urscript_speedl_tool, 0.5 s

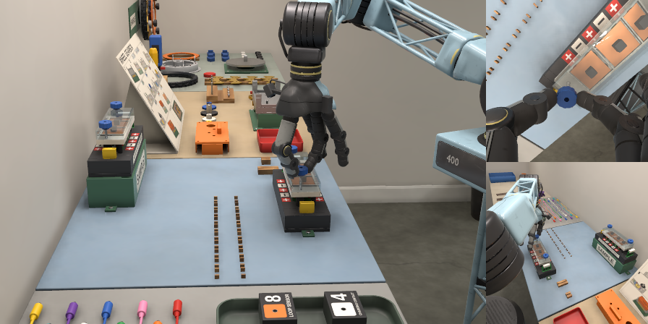R 119 429 1137, -1 100 0, 74 1 67, 22, tips 0 -24 175, 30 98 175, 0 21 177, -30 95 176. Camera 558, 0 35 94, 100 0 0

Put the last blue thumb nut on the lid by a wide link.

speedl(in_tool([0.003, 0.005, 0.005, 0.00, 0.00, -0.01]), a=5)
rq_move(243)
set_thumb([0.000, 0.000, 0.000])
set_index([0.000, 0.000, 0.000])
set_middle([0.000, 0.000, 0.000])
set_ring([0.000, 0.000, 0.000])
